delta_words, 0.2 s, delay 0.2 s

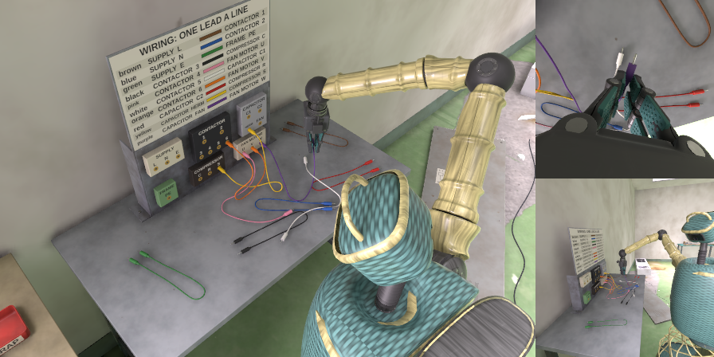R 156 1083 1217, 0 100 4, 100 0 4, 10. Base. Camera 1193, 0 72 70, 100 0 0

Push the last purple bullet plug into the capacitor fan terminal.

R left 80 up 58 near 27 ccw 33 close 10 B500500500
